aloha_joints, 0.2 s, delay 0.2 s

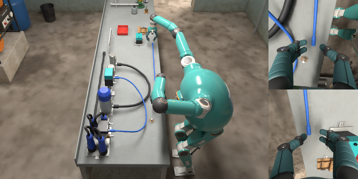R joints 99 109 -90 41 114 -90 -46, 337 -778 973, 4 -1 -100, 100 0 4, 34, tips 0 -26 146, 12 25 147, -12 25 147. L joints 136 54 -84 129 111 -80 101, 332 47 972, 4 3 -100, -100 1 -4, 35, tips 0 26 146, 12 -25 147, -12 -25 146. Torso joints 403. Base. Camera 500 1310 2357, 0 -71 -70, -100 0 0
[2.370, 0.937, -1.472, 2.247, 1.942, -1.390, 1.764, 0.27, 0.000, 0.026, 0.146, 0.012, -0.025, 0.147, -0.012, -0.025, 0.146, 1.729, 1.901, -1.577, 0.713, 1.983, -1.570, -0.799, 0.27, 0.000, -0.026, 0.146, 0.012, 0.025, 0.147, -0.012, 0.025, 0.147, 0.403, 0.000, 0.000, 0.000]

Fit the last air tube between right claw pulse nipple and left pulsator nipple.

[2.364, 0.935, -1.475, 2.251, 1.933, -1.384, 1.767, 0.28, 0.000, 0.026, 0.146, 0.012, -0.026, 0.147, -0.012, -0.025, 0.146, 1.721, 1.914, -1.584, 0.736, 1.991, -1.553, -0.789, 0.27, 0.000, -0.026, 0.146, 0.012, 0.025, 0.147, -0.012, 0.025, 0.147, 0.403, 0.000, 0.000, 0.000]
